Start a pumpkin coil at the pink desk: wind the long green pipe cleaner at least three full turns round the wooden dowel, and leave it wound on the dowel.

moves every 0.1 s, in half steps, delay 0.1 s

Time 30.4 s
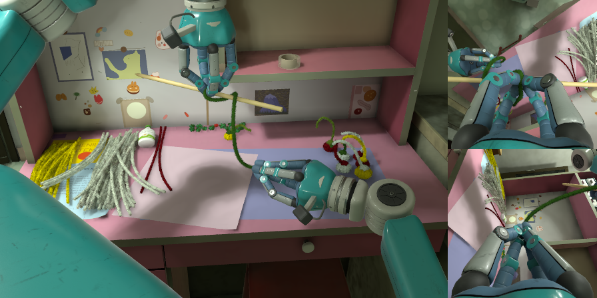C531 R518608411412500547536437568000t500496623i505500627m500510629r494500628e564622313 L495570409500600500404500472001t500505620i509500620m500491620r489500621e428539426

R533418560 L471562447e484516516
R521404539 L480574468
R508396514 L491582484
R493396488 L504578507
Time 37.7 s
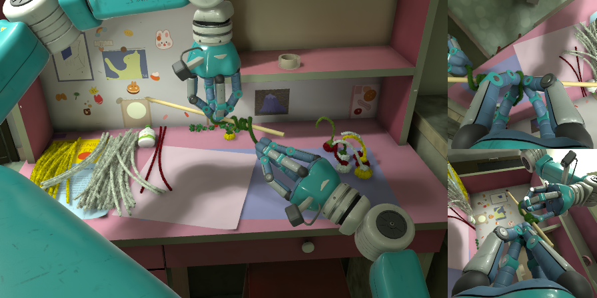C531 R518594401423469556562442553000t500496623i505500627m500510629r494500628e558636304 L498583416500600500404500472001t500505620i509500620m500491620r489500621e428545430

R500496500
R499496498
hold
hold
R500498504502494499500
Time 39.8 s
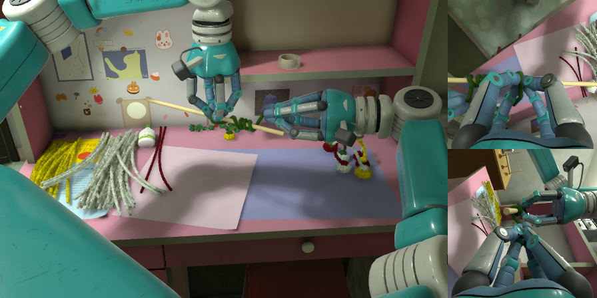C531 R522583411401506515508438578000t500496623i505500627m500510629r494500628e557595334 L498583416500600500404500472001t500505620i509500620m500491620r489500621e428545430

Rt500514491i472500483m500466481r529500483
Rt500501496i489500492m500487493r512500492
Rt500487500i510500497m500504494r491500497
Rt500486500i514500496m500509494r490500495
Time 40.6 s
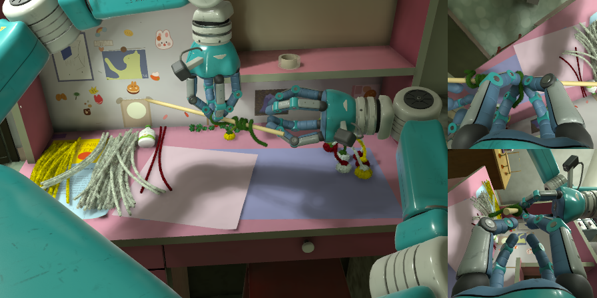C531 R522583411401506515508438578026t500481623i521500622m500520621r478500622e557595334 L497583416500600500404500472001t500505620i509500620m500491620r489500621e428545430

Rm500499502r502500501
hold
R504496498
R508496498r501500500
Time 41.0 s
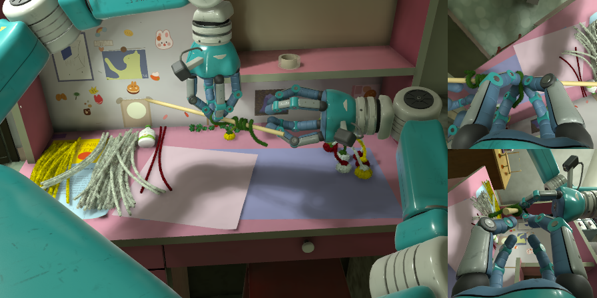C531 R522583411401506515508438578027t500480624i520500623m500520623r479500623e557595334 L497583416500600500404500472001t500505620i509500620m500491620r489500621e428545430

R520496496
R535494492
R552494487
R566494482
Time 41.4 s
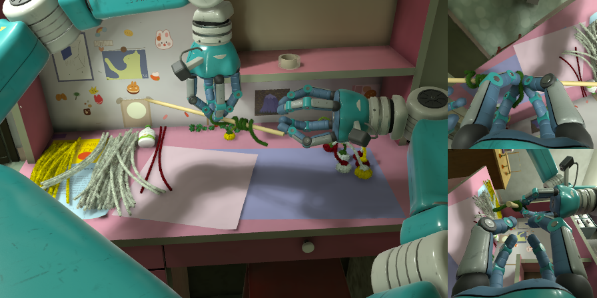C531 R528583410401506515508438578026t500480624i520500623m500520623r480500623e558593334 L498583416500600500404500472001t500505620i509500620m500491620r489500621e428545430

R573496471501508502500
R574496460502520504500
R571500447502528504500
R558500439503530505500e569562392
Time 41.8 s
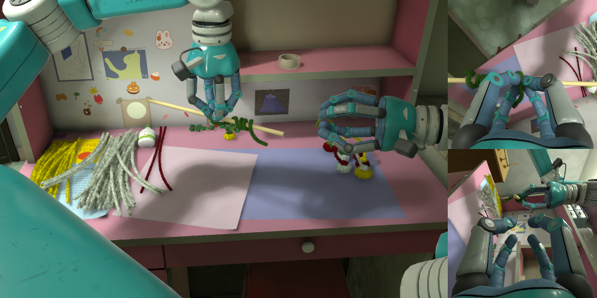C531 R546583402404504528520437575026t500480624i520500623m500520623r480500623e568597323 L498583416500600500404500472001t500505620i509500620m500491620r489500621e428545430

R540502439503530505500
R523504446502528504500
R509500463502522504500
R502498483
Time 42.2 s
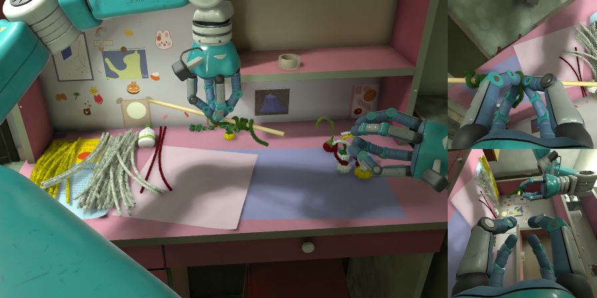C531 R553584392411501546535437569026t500480624i520500623m500520623r480500623e576606306 L498583416500600500404500472001t500505620i509500620m500491620r489500621e428545430

hold
hold
hold
hold
hold
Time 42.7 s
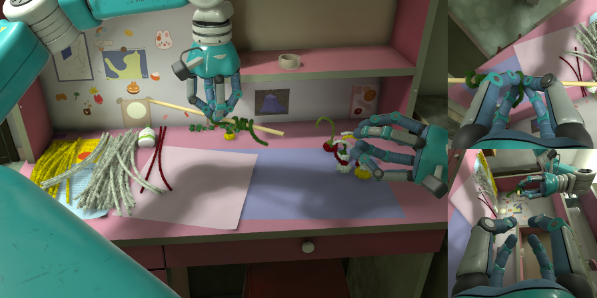C531 R553583391412500548537437568026t500480624i520500623m500520623r480500623e577608302 L497583416500600500404500472001t500505620i509500620m500491620r489500621e428545430

R497496499
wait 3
L503500514500490500500
L510506531500482500500
L513512545502474499500
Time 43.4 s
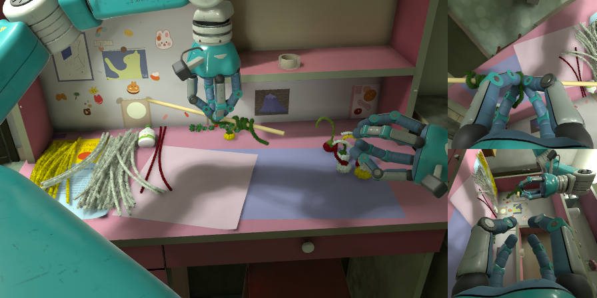C531 R553583391412500548537437568026t500480624i520500623m500520623r480500623e577608302 L498583417500600500405500469001t500505620i509500620m500491620r489500621e428546430

L516516555504468498500
L516518558504464498500e509504500
L516522558502464499500
L516522558502466499500
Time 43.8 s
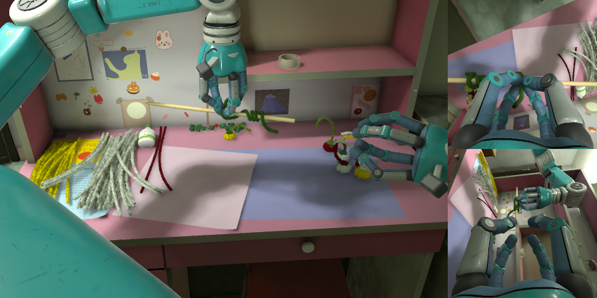C531 R553583391412500548537437568026t500480624i520500623m500520623r480500623e577608302 L501587428501600501414501448001t500505620i509500620m500491620r489500621e430547430

L513528557504466498500
L512530555504464498500
L511532553502464499500
L508534553502466499500
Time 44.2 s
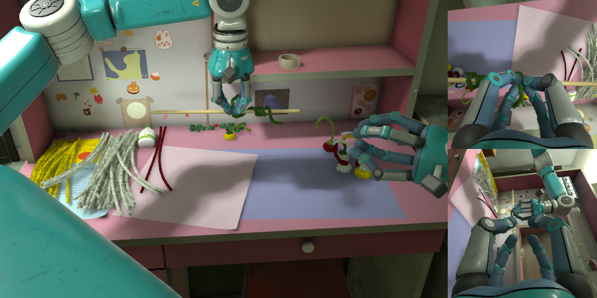C531 R553583391412500548537437568026t500480624i520500623m500520623r480500623e577608302 L505593441501600503431503428001t500505620i509500620m500491620r489500621e433551431

L507538551504466498500
L504540548504466498500
L503544544504466500500
L502546542503464501500
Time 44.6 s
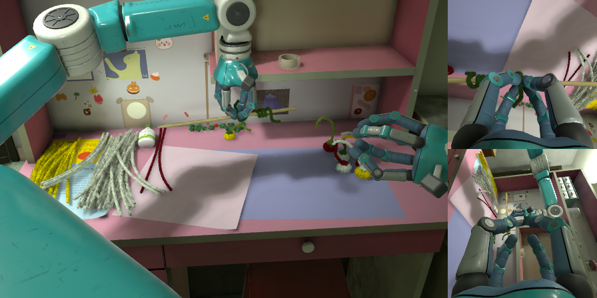C531 R553583391412500548537437568026t500480624i520500623m500520623r480500623e577608302 L506602453501600504452504412001t500505620i509500620m500491620r489500621e436556431

L501548538502464499500
L498550538504466498500
L496552534504468498500
L496554530502480499500
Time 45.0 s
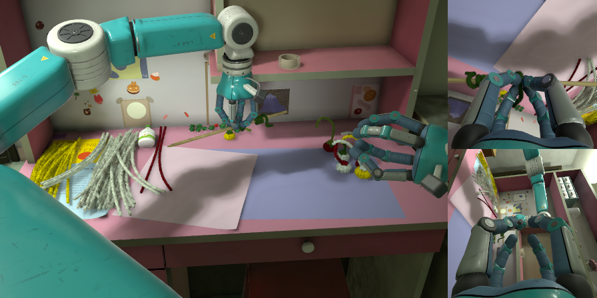C531 R553583391412500548537437568026t500480624i520500623m500520623r480500623e577608302 L507613462500600506477506403001t500505620i509500620m500491620r489500621e439563432

L495556528502492499500
L493552524
L493546517
L495536512
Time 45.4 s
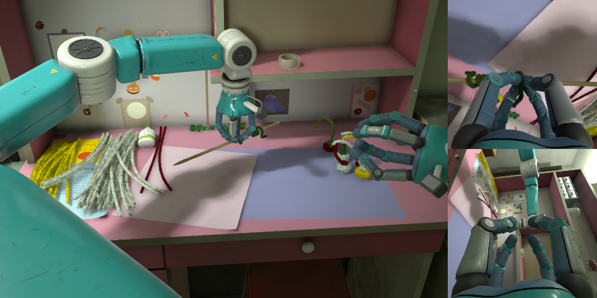C531 R553583391412500548537437568026t500480624i520500623m500520623r480500623e577608302 L506626469499600507487507401001t500505620i509500620m500491620r489500621e441570432

L495526507
L499524498497500499500
L504524491
L507524487496500500500
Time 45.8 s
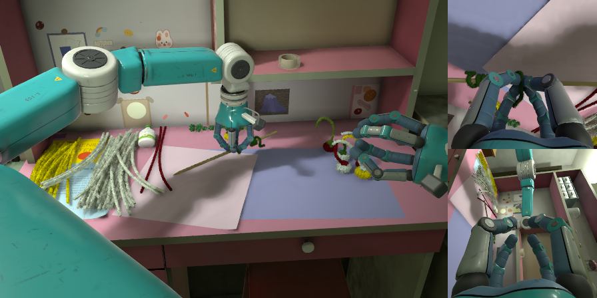C531 R553583391412500548537437568026t500480624i520500623m500520623r480500623e577608302 L505633470500600506487506401001t500505620i509500620m500491620r489500621e441575433

L507522487496500500500
L506520490495500498500
L505518493495500498500
L502514495496500500500
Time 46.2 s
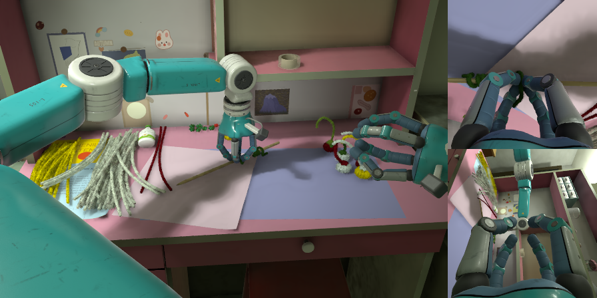C531 R553583391412500548537437568026t500480624i520500623m500520623r480500623e577608302 L507639468500600503487503401001t500505620i509500620m500491620r489500621e443578432

L501508497496500500500
L499502498
hold
hold
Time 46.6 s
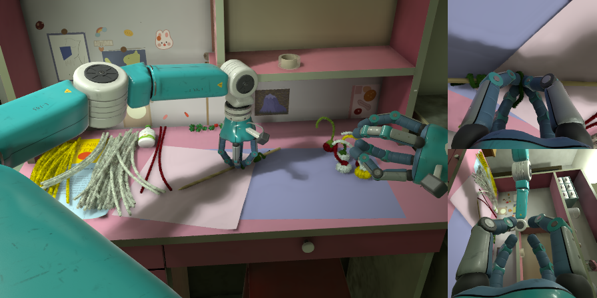C531 R553583391412500548537437568026t500480624i520500623m500520623r480500623e577608302 L507641467500600500487500401001t500505620i509500620m500491620r489500621e445580431

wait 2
Lt500485489i478500483m500523482r524500482
Lt500507500i500500497m500501497r502500496
Lt500530504i530500504m500471503r472500503
Lt500541504i537500504m500465504r465500503
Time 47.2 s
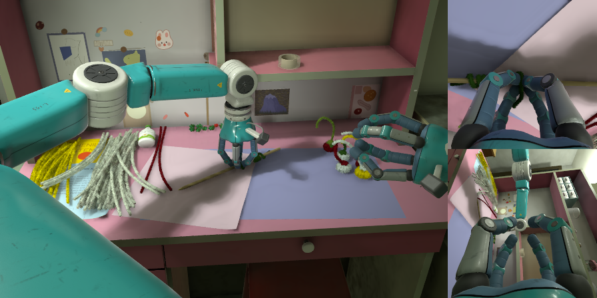C531 R553583391412500548537437568026t500480624i520500623m500520623r480500623e577608302 L507641467500600500487500401002t500506620i509500620m500491620r489500621e445580431

Lt500536503i543500502m500461503r462500503
Lt500521499i531500498m500477500r478500500
Lt500508499i523500496m500489499r490500499
Li514500497
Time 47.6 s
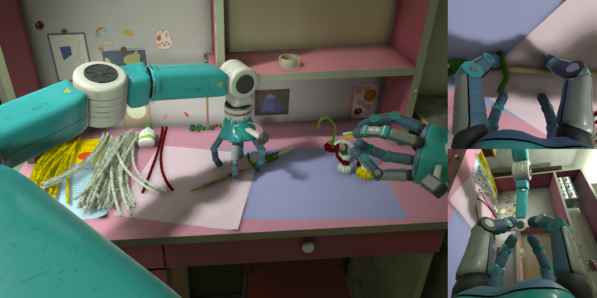C531 R553583391412500548537437568026t500480624i520500623m500520623r480500623e577608302 L507641467500600500487500401080t500547624i549500623m500454624r454500624e445580431

Li507500498
Li494500502
Li489500503
hold
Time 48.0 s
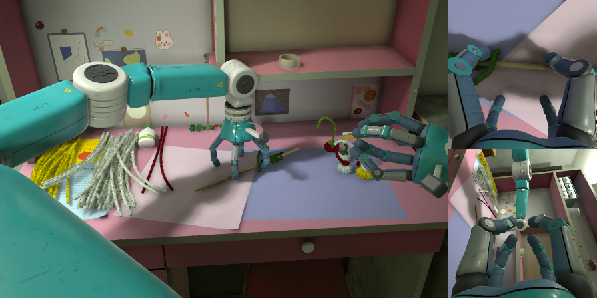C531 R553583391412500548537437568026t500480624i520500623m500520623r480500623e577608302 L507641467500600500487500401086t500549623i560500621m500451623r451500623e445580431

hold
Li497500500
hold
hold
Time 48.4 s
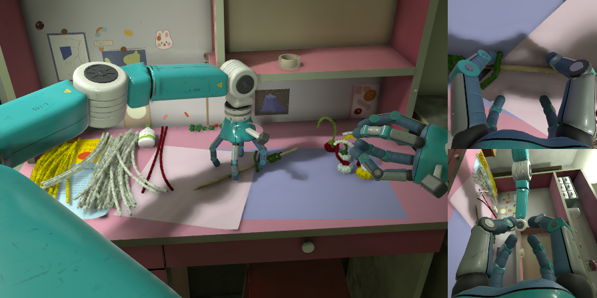C531 R553583391412500548537437568026t500480624i520500623m500520623r480500623e577608302 L507641467500600500487500401086t500549623i550500623m500451623r451500623e445580431

hold
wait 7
L499494498
L499492498
hold
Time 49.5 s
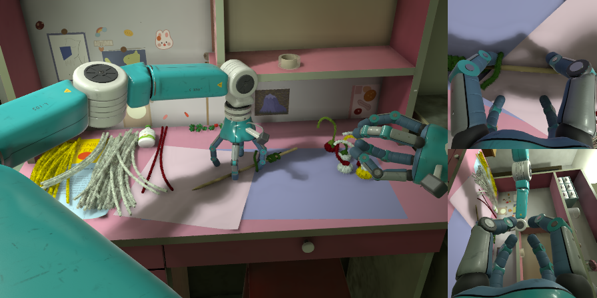C531 R553583391412500548537437568026t500480624i520500623m500520623r480500623e577608302 L507641467500600500487500401086t500549623i549500623m500451623r451500623e445580431

hold
L500496500
hold
hold
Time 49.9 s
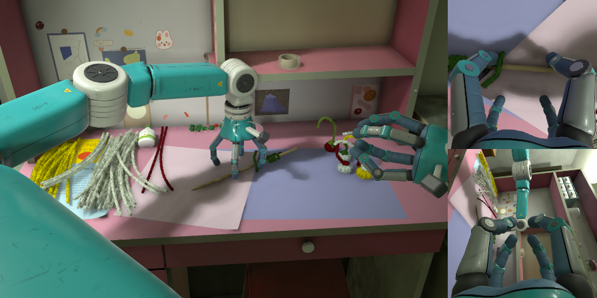C531 R553583391412500548537437568026t500480624i520500623m500520623r480500623e577608302 L507641468500600500487500401086t500549623i549500623m500451623r451500623e445580431

hold
L499490498
L500484500
L503476501
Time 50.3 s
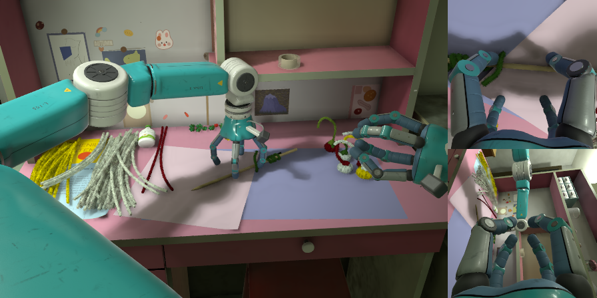C531 R553583391412500548537437568026t500480624i520500623m500520623r480500623e577608302 L508640468500600500487500401086t500549623i549500623m500451623r451500623e445580431

L503472501
L500460500
L498450496
L500436487
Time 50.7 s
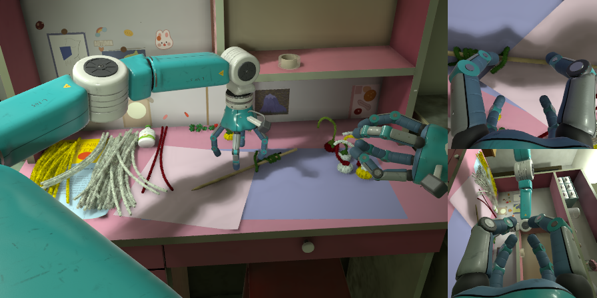C531 R553583391412500548537437568026t500480624i520500623m500520623r480500623e577608302 L508633468500600500487500401086t500549623i549500623m500451623r451500623e446577430

L500428475
L500424466
L499430460
L498442462
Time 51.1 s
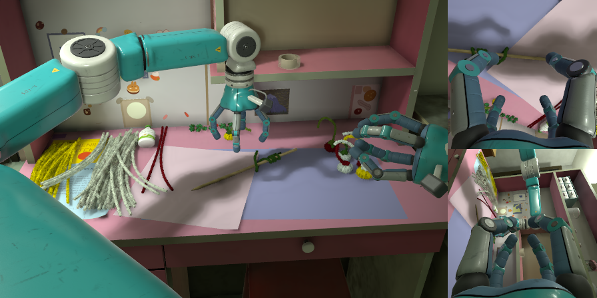C531 R553583391412500548537437568026t500480624i520500623m500520623r480500623e577608302 L508618462500600500487500401086t500549623i549500623m500451623r451500623e443569431

L500458470
L501476481
hold
L499496498
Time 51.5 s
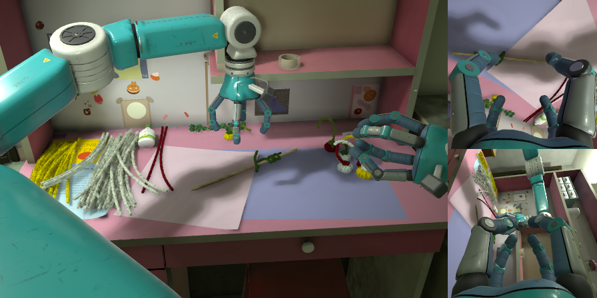C531 R553583391412500548537437568026t500480624i520500623m500520623r480500623e577608302 L508611457500600500487500401086t500549623i549500623m500451623r451500623e440563431

hold
hold
hold
hold
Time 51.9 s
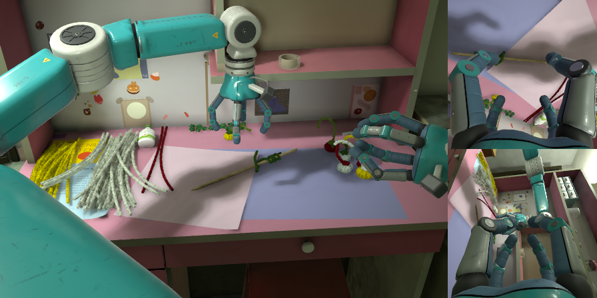C531 R553583391412500548537437568026t500480624i520500623m500520623r480500623e577608302 L508611457500600500487500401086t500549623i549500623m500451623r451500623e440563431

hold
hold
hold
hold
